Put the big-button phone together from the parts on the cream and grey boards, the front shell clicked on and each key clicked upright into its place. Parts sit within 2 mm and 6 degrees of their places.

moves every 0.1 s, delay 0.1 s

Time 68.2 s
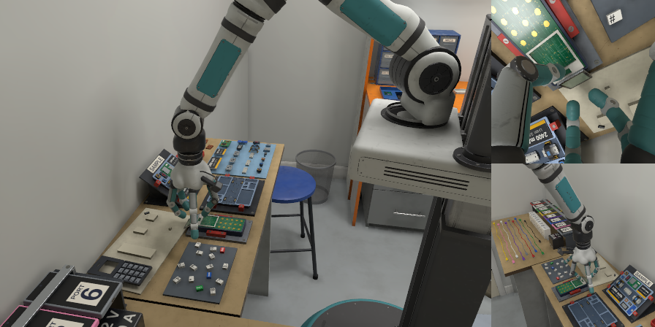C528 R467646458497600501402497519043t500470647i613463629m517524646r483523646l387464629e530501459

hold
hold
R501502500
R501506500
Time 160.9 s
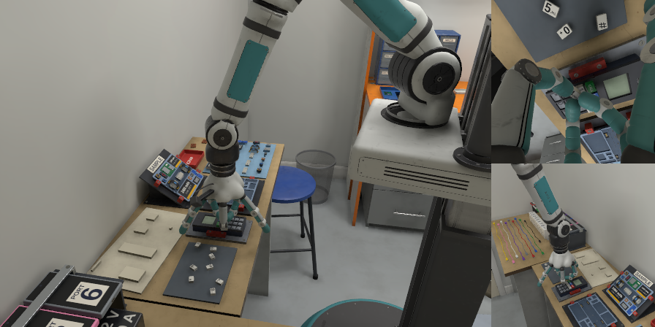C528 R491648448500600500511500599012t500486633i600468639m508512633r492511633l399467638e537494453

R505508506500511500500
R502506502500504500500
R501503501
R501502501t500502498r501499499
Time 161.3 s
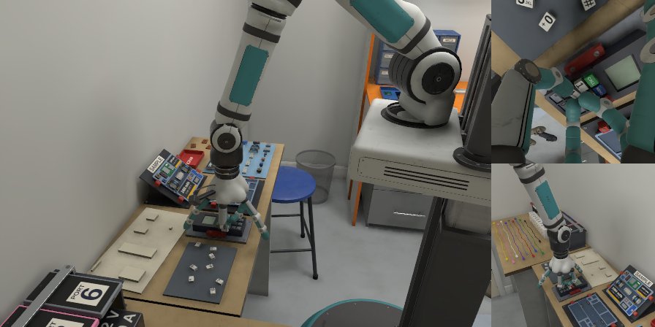C528 R492651449500600500521500598012t500486633i600468639m508511633r492511633l400467639e535496453

Rt500501499m500499500r501500500
Rt500501500m501501501r500501500
Rt500499500m501502501
Rr499502500
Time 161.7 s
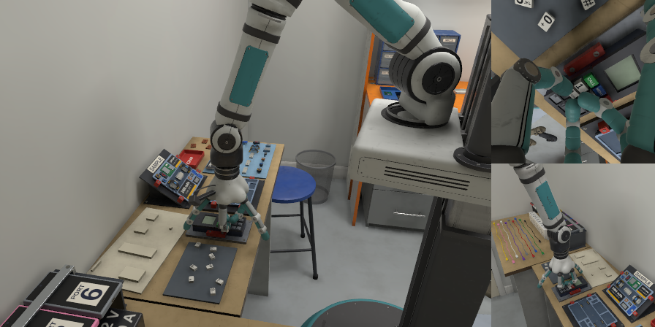C528 R492651449500600500521500598012t500486633i600468639m508511632r492511633l400467639e535496453

Rm502503501
Rt500497500m504505502r498503500
Rm504506503
Rm504506503
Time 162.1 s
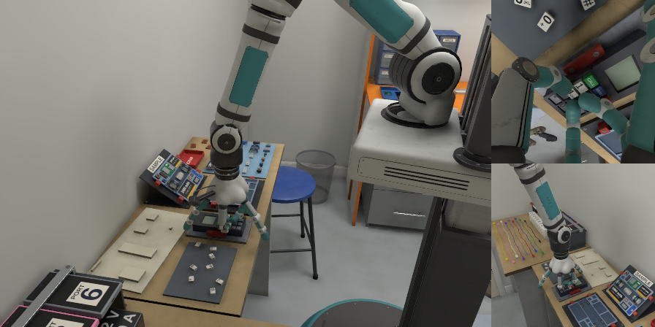C528 R492651449500600500521500598017t500483633i600468639m509512631r490514633l400467639e535496453

Rm504506504
R501499499
R501495496
R500492494
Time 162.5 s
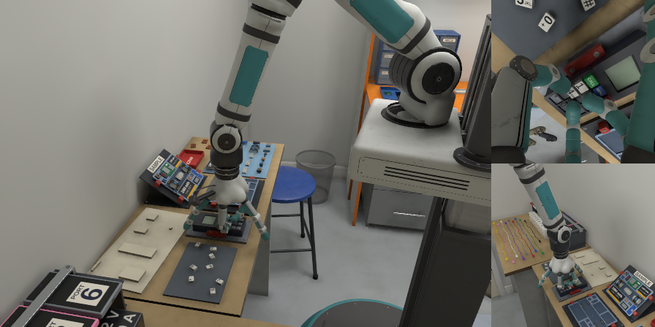C528 R492650448500600500521500598021t500482633i600468639m512517634r490514633l400467639e535496453

R500493495i502499499m501501501l498499499
Ri507498495m498497499l493498495
Ri509497493m498497498l491497493
Ri509497493m498497498l492497493
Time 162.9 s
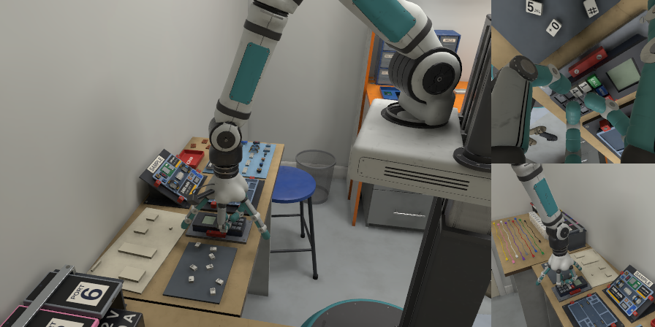C528 R492649447500600500521500598021t500482633i604466636m512517634r490514633l396466636e536495452

R500499499500498500500i506498495l494498495
R497497490500490501500i504499497l496499497
R493496479501480501500
R487496468502469501500l499500499
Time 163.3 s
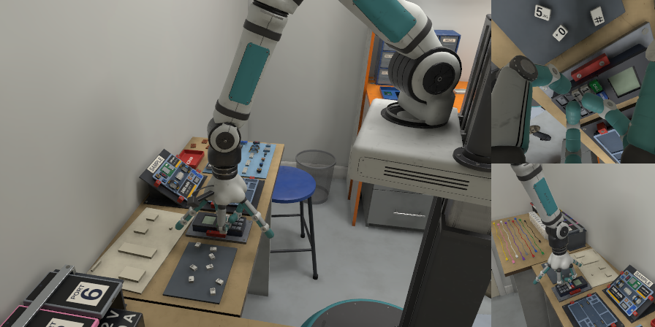C528 R490648443499600501506499600020t500482633i613464629m511515633r490515633l387463629e537495449

R484498461503461500500
R485499463502464500500
R489499471501472500500l497499497
R495498484501484501500l497499497
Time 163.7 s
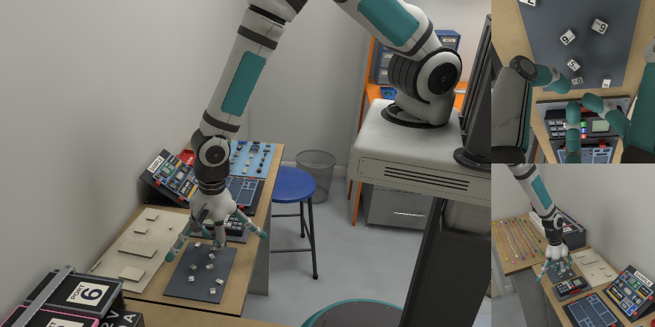C528 R483648428499600504457496590020t500482633i613464629m511515633r490515633l390464632e535498441

Rl496499496
Rl497499497
R501500501499500500500
hold
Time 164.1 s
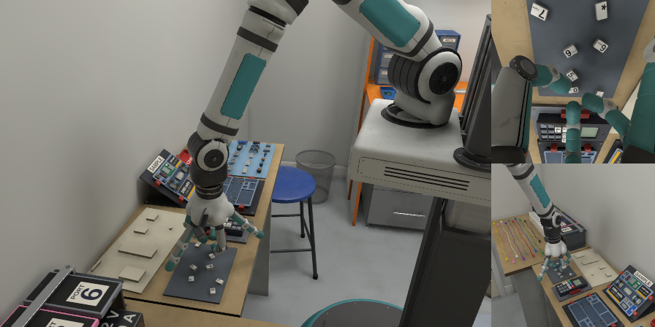C528 R483648426498600504452496588020t500482633i613464629m511515633r490515633l388464630e536498440

R501499501l498499498
R501500501
R501509501500501500500
R501518501
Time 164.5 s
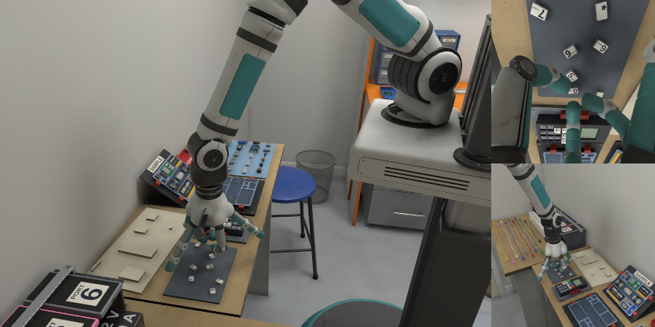C528 R482650426498600504453496588020t500482633i613464629m511515633r490515633l387463629e535500439

R501518501
R501513500
R502508500l501500500
R502505501
